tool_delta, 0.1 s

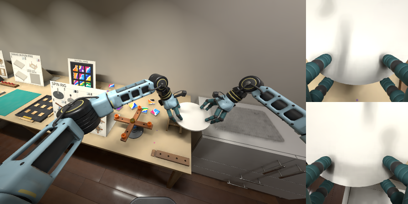R 295 430 361, -50 87 3, 5 -1 100, 71, tips 19 -43 131, 19 43 131, -19 43 131, -19 -43 131. L 129 429 370, 49 87 -3, -6 0 -100, 70, tips 19 43 131, 19 -43 131, -19 -43 131, -19 43 131. Base. Head 0 43. Camera 616, 0 68 73, 100 0 0

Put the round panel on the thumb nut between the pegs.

R502500501500500500499t500500500i500500500m500496500r500504500 L502501500500501500501t500500500i500500500m500505500r500495500 B500502507
